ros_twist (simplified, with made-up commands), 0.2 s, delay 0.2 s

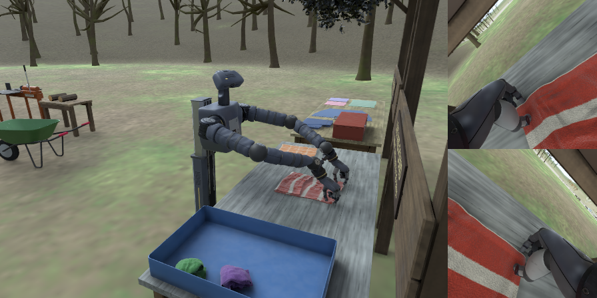R 728 -93 818, 0 -1 -100, 100 -5 0, 17, tips 15 25 124, 15 69 126, 7 44 75, -10 41 66, -21 39 60. L 742 149 817, 0 1 -100, -100 6 0, 16, tips 15 -26 125, 15 -69 125, 7 -44 74, -10 -40 66, -21 -39 60. Base. Camera 884 -1568 1616, -44 83 -34, 88 47 -2

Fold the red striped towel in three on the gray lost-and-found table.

right_twist: {linear: {x: -0.011, y: 0.000, z: -0.002}, angular: {x: 0.00, y: 0.00, z: 0.00}}
right_gripper: {position: 0.008}
right_thumb: {thumb_x: 0.000, thumb_y: 0.005, thumb_z: 0.000}
right_index: {index_x: 0.000, index_y: -0.016, index_z: 0.000}
right_middle: {middle_x: 0.000, middle_y: 0.000, middle_z: 0.000}
right_ring: {ring_x: 0.000, ring_y: 0.000, ring_z: 0.000}
right_little: {little_x: 0.000, little_y: 0.000, little_z: 0.000}
left_twist: {linear: {x: -0.014, y: -0.002, z: -0.001}, angular: {x: 0.00, y: 0.00, z: 0.00}}
left_gripper: {position: 0.005}
left_thumb: {thumb_x: -0.003, thumb_y: -0.012, thumb_z: 0.000}
left_index: {index_x: 0.000, index_y: 0.014, index_z: 0.000}
left_middle: {middle_x: 0.000, middle_y: 0.000, middle_z: 0.000}
left_ring: {ring_x: 0.000, ring_y: 0.000, ring_z: 0.000}
left_little: {little_x: 0.000, little_y: 0.000, little_z: 0.000}
cmd_vel: {linear: {x: 0.000, y: 0.000}, angular: {z: 0.00}}
